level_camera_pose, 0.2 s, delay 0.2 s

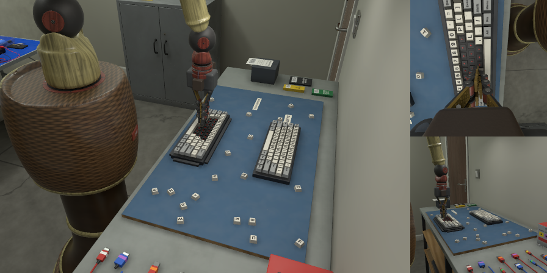R -10 595 967, -1 100 0, -94 -1 33, 0. Base. Camera 657, 0 57 82, 100 0 0
R497649492499600500406499533000 B500500500

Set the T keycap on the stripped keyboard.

R505645478500600500401500511028
